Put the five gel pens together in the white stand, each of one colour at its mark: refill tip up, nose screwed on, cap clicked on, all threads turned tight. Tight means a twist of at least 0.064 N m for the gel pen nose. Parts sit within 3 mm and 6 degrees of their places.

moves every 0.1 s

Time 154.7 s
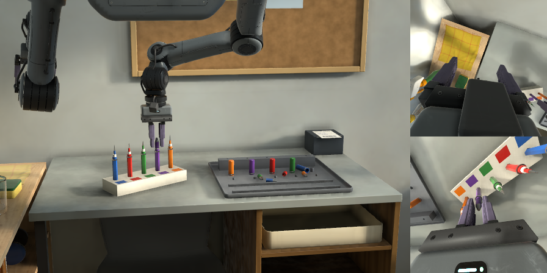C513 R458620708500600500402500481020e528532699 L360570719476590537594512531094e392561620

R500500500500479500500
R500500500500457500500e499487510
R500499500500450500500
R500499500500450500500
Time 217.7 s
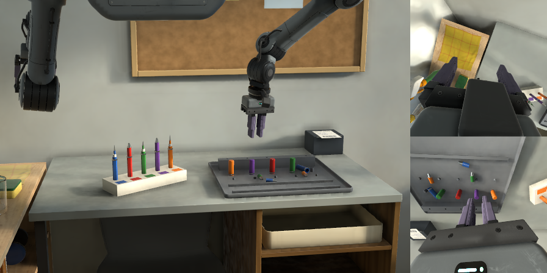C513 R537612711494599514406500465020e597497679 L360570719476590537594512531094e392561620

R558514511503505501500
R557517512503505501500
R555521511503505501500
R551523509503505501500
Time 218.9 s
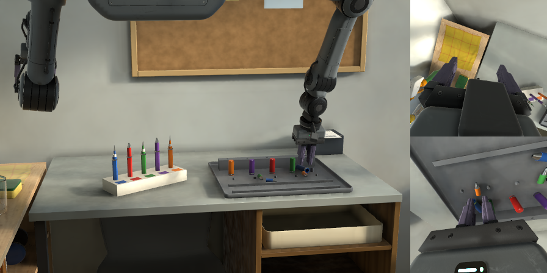C513 R579637720495597526402500482020e599503672 L360570719476590537594512531094e392561620

hold
hold
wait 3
R500505500500499500500
R500512500
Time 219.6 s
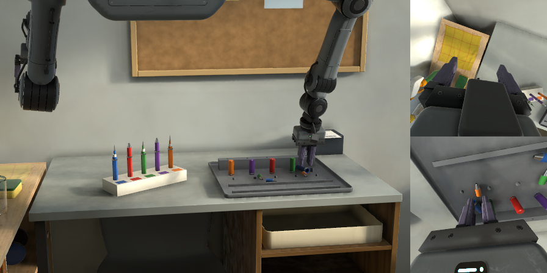C513 R579638720495597526402500482020e599503672 L360570719476590537594512531094e392561620

R499516500
R499517500
R500515500
R500511500
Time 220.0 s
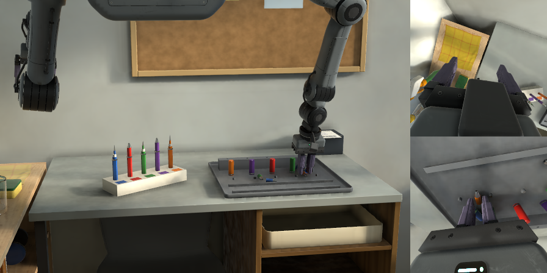C513 R579646720495597526402500482020e595509674 L360570719476590537594512531094e392561620

R500507500
R501504500
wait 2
R500500500500500500480
hold
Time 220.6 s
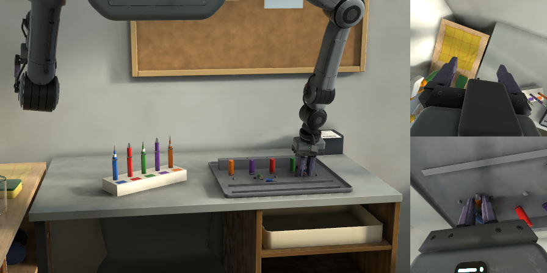C513 R579647720495597526402500482020e594510674 L360570719476590537594512531094e392561620

hold
hold
hold
hold
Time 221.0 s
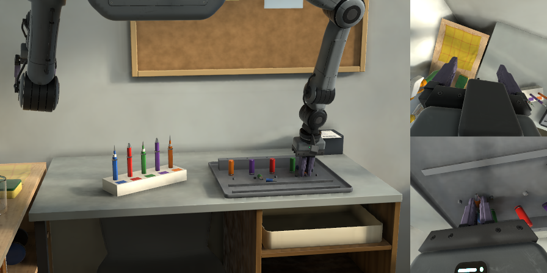C513 R579647720495597526402500482012e594510674 L360570719476590537594512531094e392561620

hold
hold
R499492500500500500504
R498483500500498500500
R494476500501490500500
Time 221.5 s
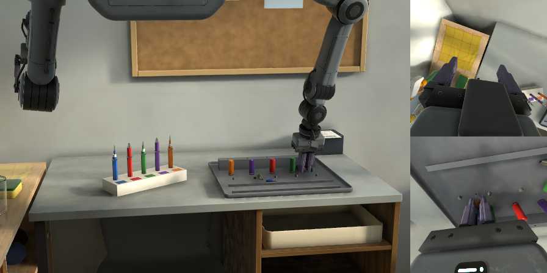C513 R578642720495596526402500478012e596508673 L360570719476590537594512531094e392561620

R485472500504480500500
R472472500507469500500e510480494
R461474499509460500500e507483497
R454477499512457499500
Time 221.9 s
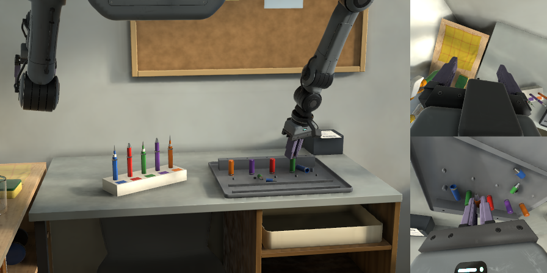C513 R565630720481593530425506434012e601499671 L360570719476590537594512531094e392561620

R452480498514456498500
R451482498516457498500
R450484498518458497500
R449485497521459497500
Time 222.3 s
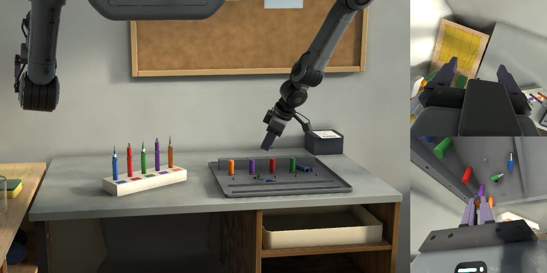C513 R543623719463586535480529407012e601498670 L360570719476590537594512531094e392561620

R449486497523461497500
R450487496525462496500
R450488495526463495500
R450488495528465495500e492515505
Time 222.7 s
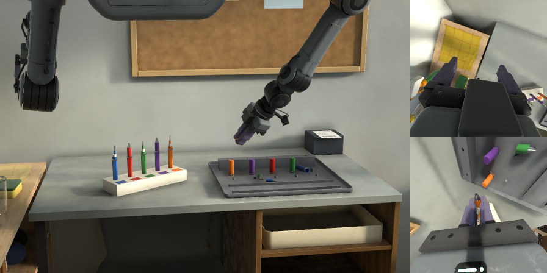C513 R521617717446575539532561428012e598501674 L360570719476590537594512531094e392561620

R449488496531466494500e490519505
R450489495533468493500e486520510
R450489495534471493500e482520514
R450489494536473493500
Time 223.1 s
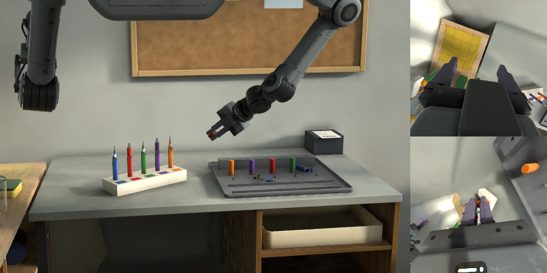C513 R501613715435562544559578479012e592510678 L360570719476590537594512531094e392561620

R450490494537475492500e479527507
R451491494539477490500e477530505
R452491493540480490500e472530508
R455492493541483489500e468529508
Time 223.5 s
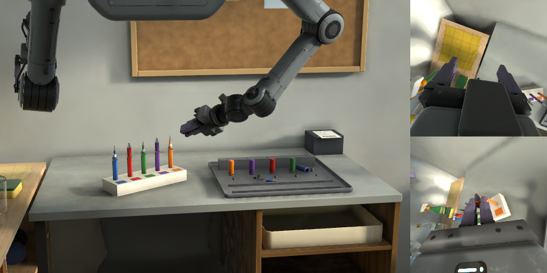C513 R477608712424541551565557551012e582522681 L360570719476590537594512531094e392561620

R461493494541485488500e468528505
R468495494538489488500e470525503
R475497494532492489500
R482499496524495492500
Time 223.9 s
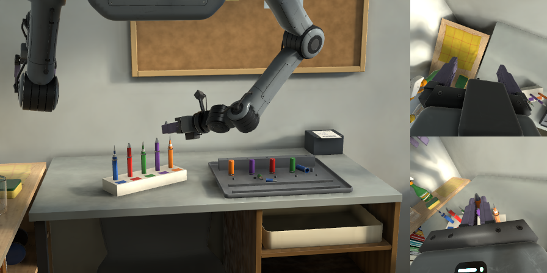C513 R465606709421527556560515578012e569533683 L360570719476590537594512531094e392561620

R489501498516498495500
R495501499508499497500
hold
hold
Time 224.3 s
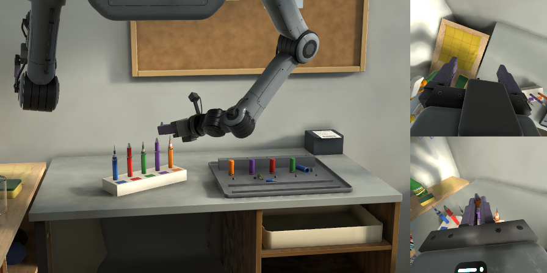C513 R462606709421522557559500581012e565536682 L360570719476590537594512531094e392561620

hold
hold
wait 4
R504500505
R508500511
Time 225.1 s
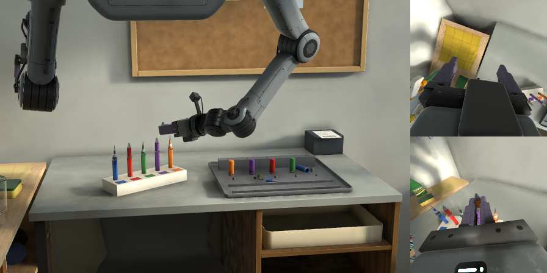C513 R463606710421522557559500581012e565536682 L360570719476590537594512531094e392561620

R510501515
R510502514
R508503512
R506504509
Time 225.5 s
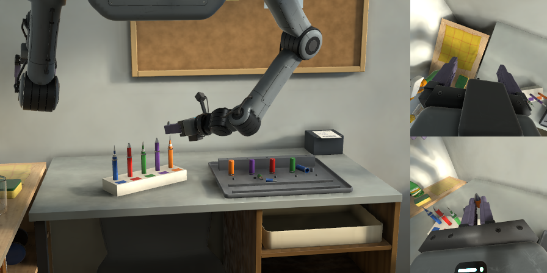C513 R467607716421522557559500581012e567534683 L360570719476590537594512531094e392561620

R504504505
R502505502
R501508501
R500510500
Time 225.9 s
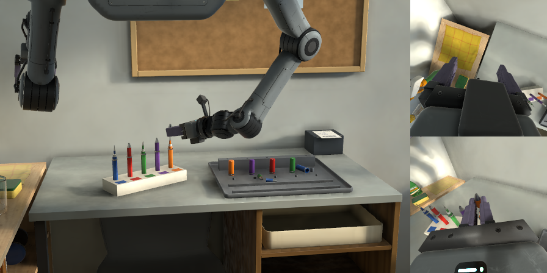C513 R468610717421522557559500581012e566535683 L360570719476590537594512531094e392561620

R500512500
R500513499
R499512500
R500509500
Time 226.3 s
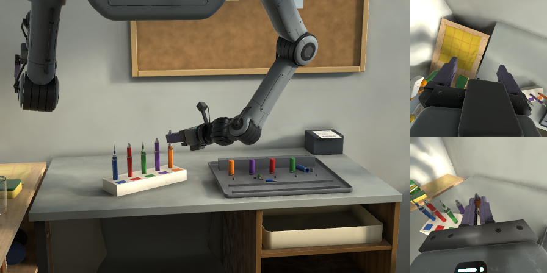C513 R468615717421522557559500581012e564538681 L360570719476590537594512531094e392561620

R500505500
R500503500
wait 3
R500500500500500500510
hold
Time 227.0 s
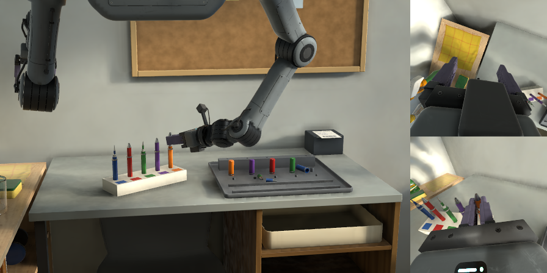C513 R468617717421522557559500581012e563539680 L360570719476590537594512531094e392561620

hold
hold
hold
hold
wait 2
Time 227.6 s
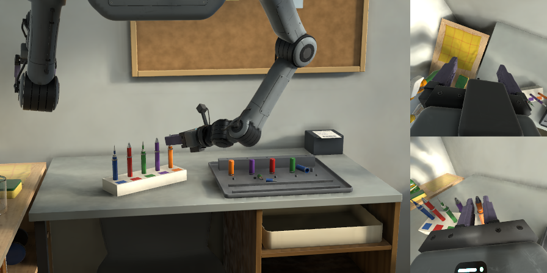C513 R468617717421522557559500581022e563539680 L360570719476590537594512531094e392561620

R505495497e504496503
R510490493
R513486491e518491497
R512485491e522490493
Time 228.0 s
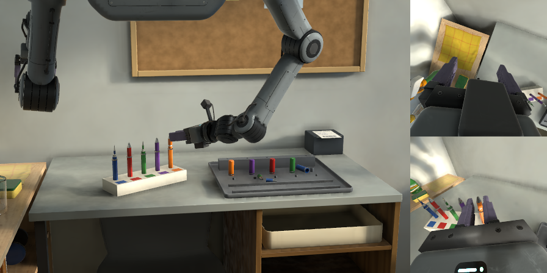C513 R471613714421523557559500581022e567536680 L360570719476590537594512531094e392561620

R507487493498495497500e523484498
R501491496496489493500e523475506
R498493498493483488500e520465517
R496495497492478484500e518459521
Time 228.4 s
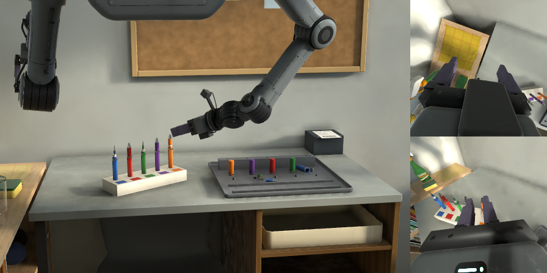C513 R472608712417534544547500588022e577526683 L360570719476590537594512531094e392561620

R496496497493475481500e510459525
R496497497494474480500
R496498498495474480500
R496499499497474479500e479469533
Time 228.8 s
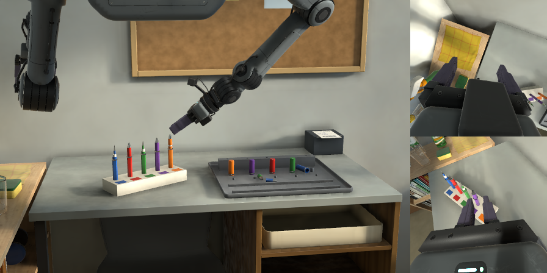C513 R470607711422563505506499600022e577510695 L360570719476590537594512531094e392561620

R497500501500473478500e472474532
R497501502502473478500
R497501503504472478500
R497502505506472478500
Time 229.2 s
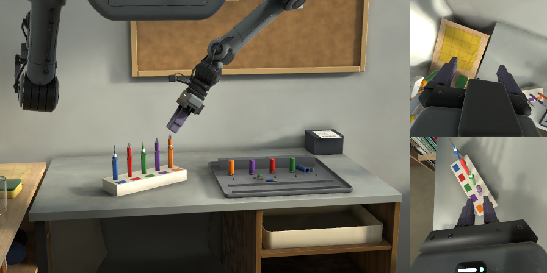C513 R469607711449584482465499594022e562499709 L360570719476590537594512531094e392561620

R498503506509471479500
R498503506511470480500
R498504508513470482500
R498505509515469484500
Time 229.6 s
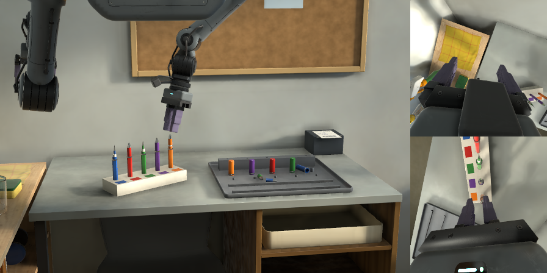C513 R468609714483597483428499569022e537489718 L360570719476590537594513531094e392561620

R499507507515471487500
R499509506514475490500e463500500
R500515504511481493500e477511497
R500520502507487496500e483515496
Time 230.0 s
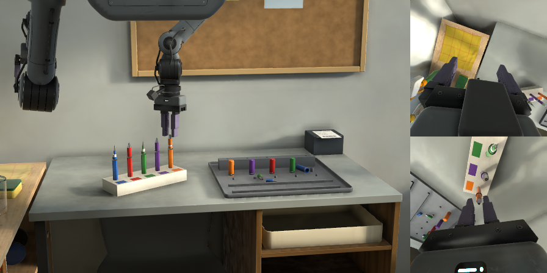C513 R468614716499600498409500541022e520489718 L360570719476590537594512531094e392561620

R500518501503493498500e489511497
R500513500e495510498
R500506500e499504499
R500502500
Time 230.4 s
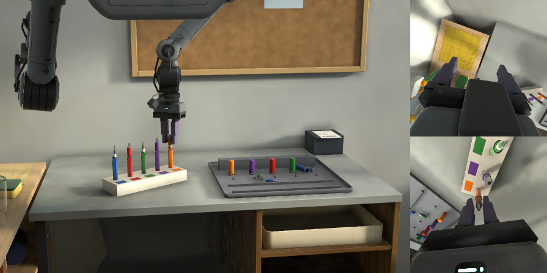C513 R468619716500600500407500537022e517493717 L360570719476590537594512531094e392561620

hold
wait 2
R500498499
R499497499500500500477
R499498499
